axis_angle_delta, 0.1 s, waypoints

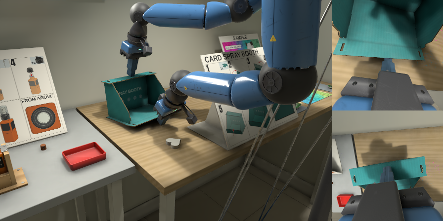R 613 154 161, 29 2 -96, 4 -100 -1, 0. L 433 150 19, 58 -15 -80, -7 -99 14, 0. Base. Camera -185 698 410, 68 -62 -39, -67 -74 2

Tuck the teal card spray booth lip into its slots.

right position: -1.4 -0.1 -1.6; rotation: -0.28 0.96 0.08 0.8; gripper: 0.0
left position: 1.3 0.1 0.3; rotation: 0.44 -0.66 0.61 0.5; gripper: 0.0
base: 0.0 0.0 0.0
